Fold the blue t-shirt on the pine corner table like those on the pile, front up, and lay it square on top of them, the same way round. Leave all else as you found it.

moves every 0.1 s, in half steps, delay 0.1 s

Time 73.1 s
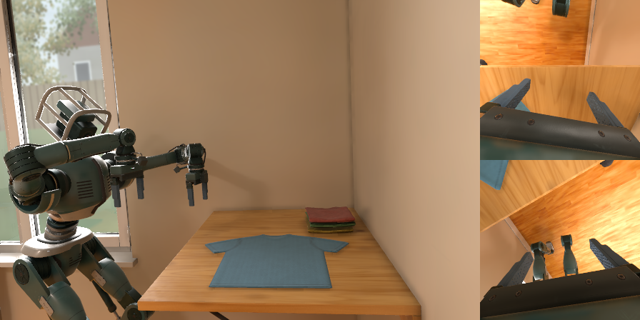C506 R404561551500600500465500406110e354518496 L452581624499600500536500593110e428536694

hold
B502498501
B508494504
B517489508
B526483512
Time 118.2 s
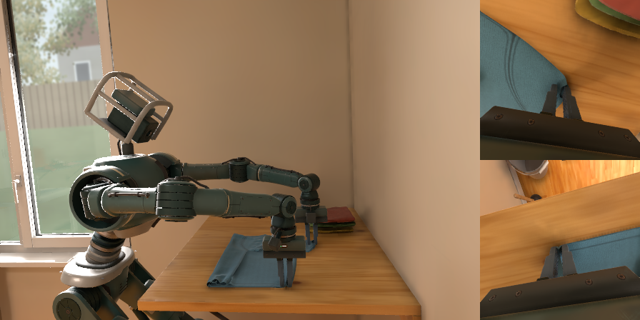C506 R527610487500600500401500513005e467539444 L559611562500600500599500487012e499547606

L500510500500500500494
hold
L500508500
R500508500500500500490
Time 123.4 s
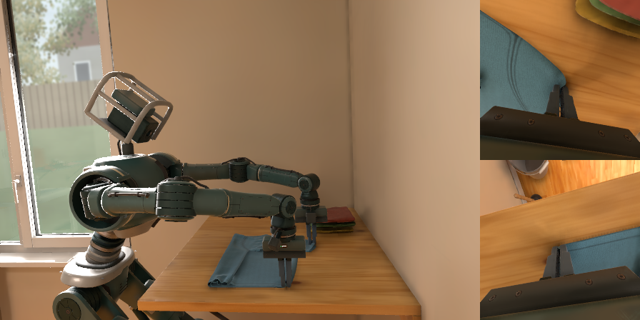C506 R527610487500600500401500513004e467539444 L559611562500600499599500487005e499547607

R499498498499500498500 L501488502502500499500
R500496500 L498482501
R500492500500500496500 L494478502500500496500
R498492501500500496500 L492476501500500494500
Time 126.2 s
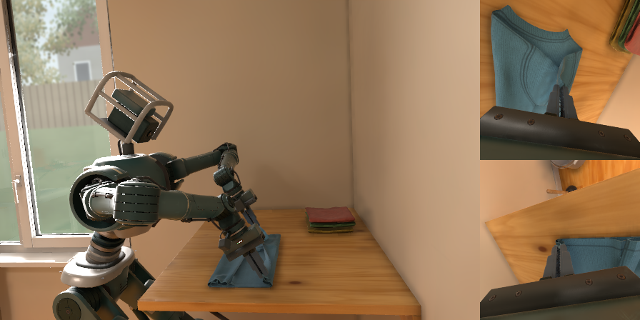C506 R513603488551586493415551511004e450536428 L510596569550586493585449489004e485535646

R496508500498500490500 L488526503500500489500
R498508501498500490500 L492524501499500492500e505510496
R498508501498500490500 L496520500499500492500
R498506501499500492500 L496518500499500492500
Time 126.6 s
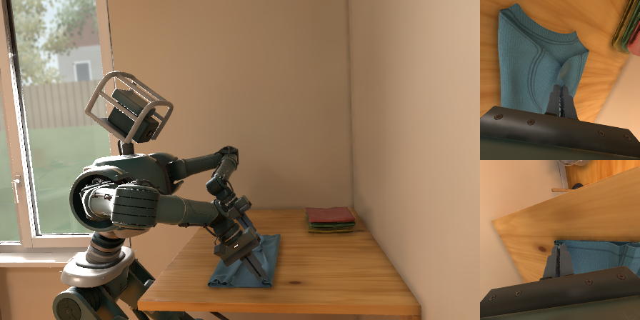C506 R512605489556582493418557511004e449537428 L507601570556582493582443489004e486537646

R498506501500500494500 L498516501500500494500
R500504500500500494500 L498512501500500494500
L500508500
hold
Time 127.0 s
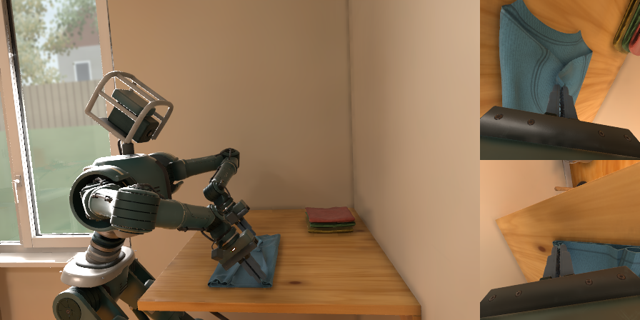C506 R512606489561579492422561510004e449539427 L507604570560579493579439489004e487540645

L500500500
hold
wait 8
R500500500501500502500 L496500500
R500500500500500506500 L489500500499500503500
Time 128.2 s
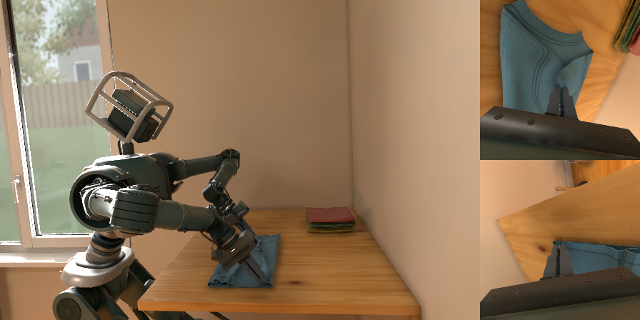C506 R512606489561579492422562510004e449539427 L507605570561579493578439489004e487540645

R500500500502500510500 L485498500
R498500501500500511500 L483498501
R498500501500500511500 L481496501501502502500
R498498501500500511500 L481498501502502504500
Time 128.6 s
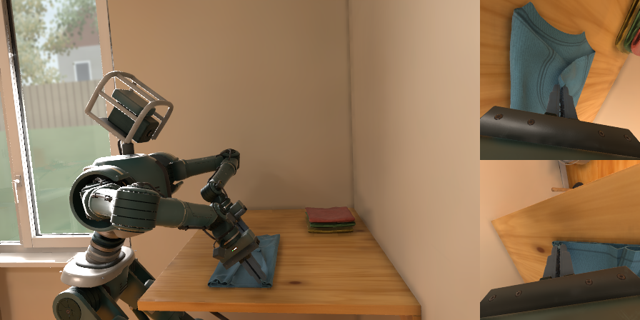C506 R511606489555583492418556511004e450538428 L503604570560580492579440490004e487540645

R498498501502500510500 L485498500
R500498500501500508500 L487500501499500503500
R500500500 L492500501
R501500502501500502500
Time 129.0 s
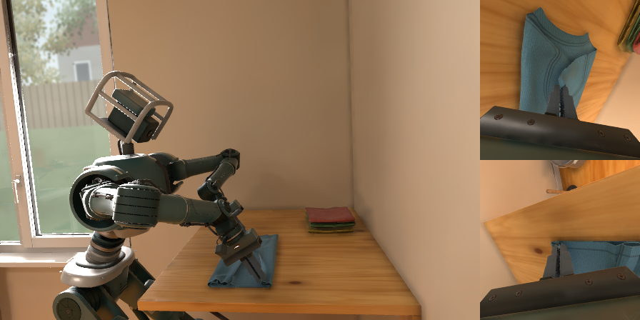C506 R511606489550587493414550511004e450537428 L500604570558581492580441489004e487540645

hold
R500500500
hold
R500500500500500500516 L500500500500500500516
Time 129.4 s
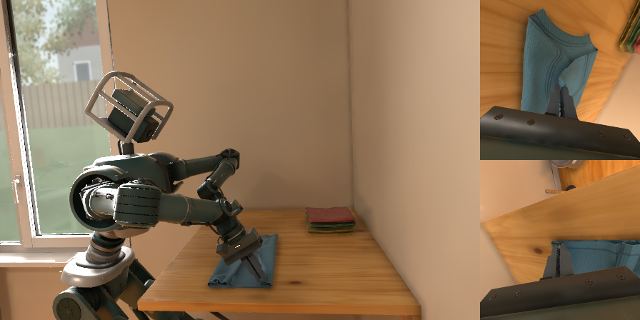C506 R511606489549587494414550511004e450537429 L500604570558581492580441489004e487540645

hold
R500500500
hold
hold
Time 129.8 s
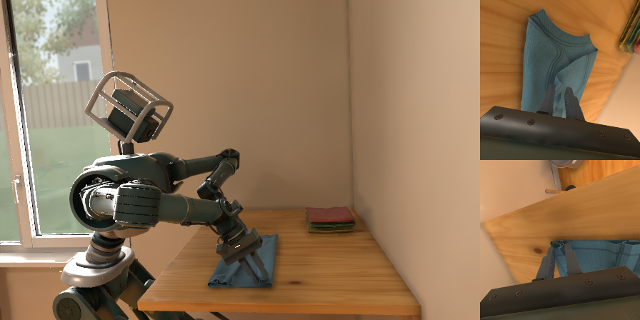C506 R511606489549587494414550511020e450537429 L500604570558581492580441489020e487540645

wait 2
R497500499500500506500 L500500500502498506500
R496502500500500511500 L497500499503498512500
R494502500502500514500 L494500500503500516500
R490500502503500516500 L492500501503500516500
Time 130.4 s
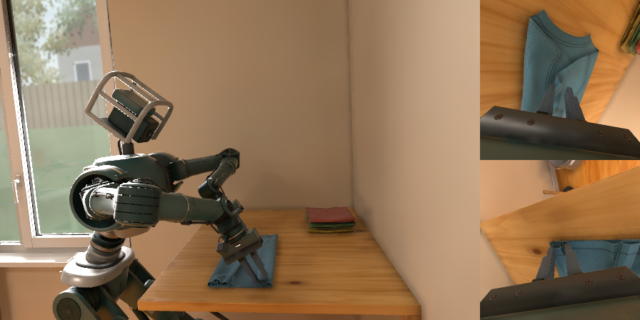C506 R511606489546589494412546511020e451536429 L500604570555583493583445489020e487539645

R487498501503500518500 L492498501501500519500
R486500502503500518500e505490507 L489498500501500519500
R484502503504500520500e505488507 L487500501502500521500
R482502503502500521500 L486500502504500520500
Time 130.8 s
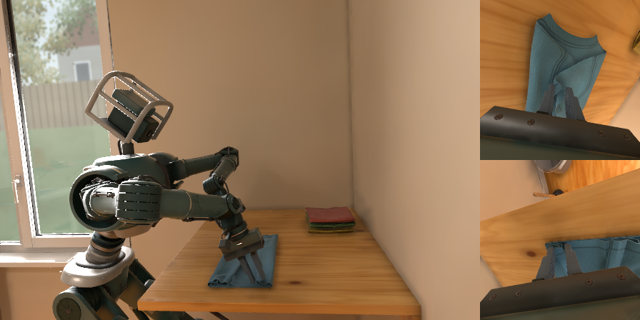C506 R508606489534594496407534512020e451535429 L498604570543590494589457488020e486538646

R476502504502500521500 L486498502504500520500
R471502503502500521500 L483500501502500521500e499490498
R468502502502500521500 L481500501502500521500
R469500504503500518500 L480498504502500521500
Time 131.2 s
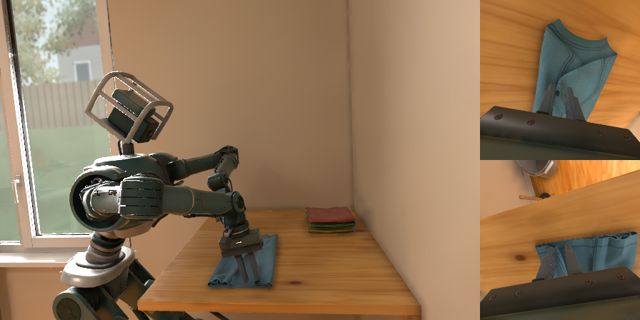C506 R503606490519598497403520513020e452534430 L495604570529596496595471487020e486536646

R476492504503500518500 L480492504501500519500
R482480503503500516500 L482482503503498516500
R488466503502500514500 L484468503503500516500
R492458501501500513500 L485458500502500514500
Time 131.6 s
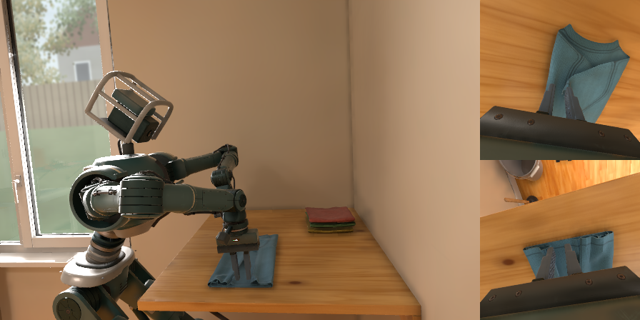C506 R498605490506600499401506513020e452533431 L491602571515599498598484488020e485535646

R496468502501500508500 L491470499501500508500
R498488501
hold
hold
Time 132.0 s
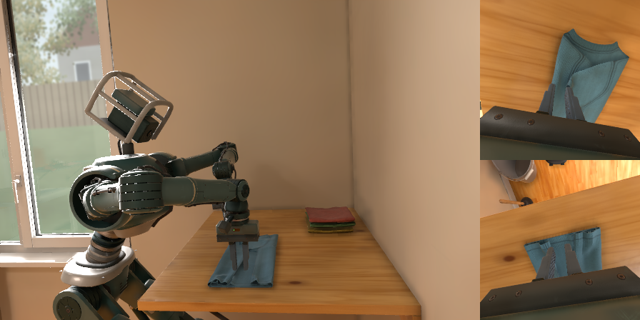C506 R497598491500600500401500513020e452531431 L489596571509600499599491487020e485532647

hold
B500495500
B500487500
B500478500
B500473500
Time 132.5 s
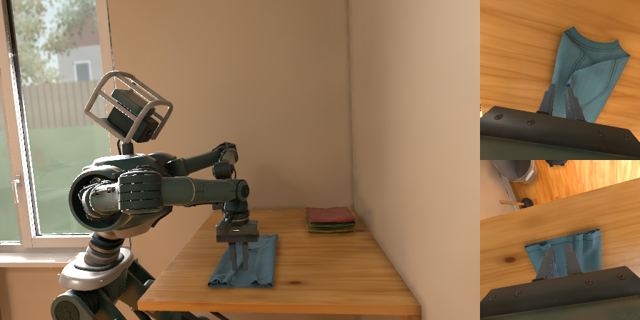C506 R496598489500600500401500513020e452531429 L488596569509600499599491487020e485532644

L500500500 B500473501
B500477501
B500484500
hold
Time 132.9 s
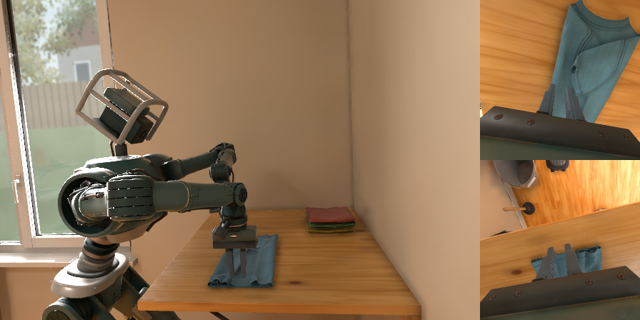C506 R495599478500600500401500513020e451531418 L487596558509600499599491487020e483532634

hold
hold
hold
hold
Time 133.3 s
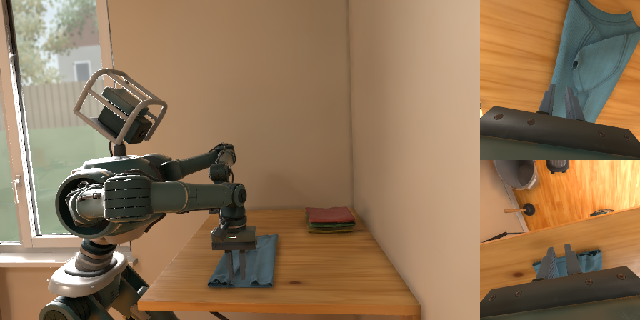C506 R495599476500600500401500513020e450531416 L487596557509600499599491487020e483532632

hold
hold
R495498504500492500516 L511496491500508500516
R489498511500484500500 L525492481501516502500
R487498514499478498500 L530492474502522504500
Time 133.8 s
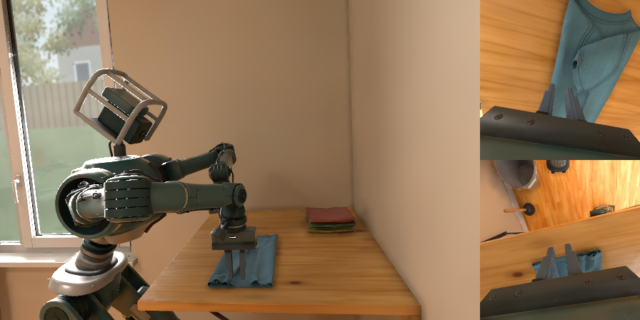C506 R494598476500600500401500511025e450531416 L487596556509600499598491485025e483532632

R486498513499476498500 L532492473502524504500
R484498513500474500500 L533492469503526501500
R485498515500472500500 L534492466503528501500
R485498517499470498500 L535494464502530504500
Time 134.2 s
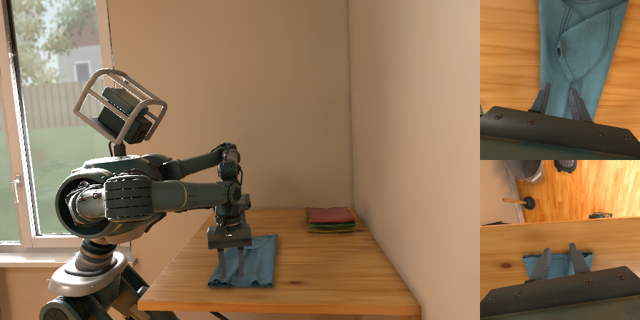C506 R491598480501600500400501491036e451531417 L495594549506600499594494466036e488532624

R485498517497468499500 L536494461502530504500
R485498517497468499500 L534496457501532502500
R485498515499468498500 L533496454501534502500
R485498515500466500500 L530498453502534504500
